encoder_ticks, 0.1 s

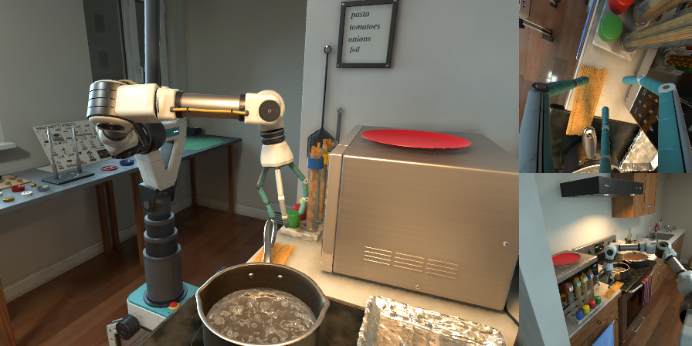R joints 128 43 -122 77 -66 77 -145, 669 -236 1024, 18 8 -98, 97 -16 17, 74, tips 0 -44 200, 38 22 200, -38 21 200. Torso joints 278. Base. Camera 949 -994 1384, -41 86 -29, 90 44 2
3510,2537,660,2920,1293,2919,402,74,0,-44,200,38,22,200,-38,21,200,278,0,0,2048

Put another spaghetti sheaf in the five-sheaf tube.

3443,2445,656,2807,1293,3004,284,74,0,-44,200,38,22,200,-38,22,200,277,0,0,2048
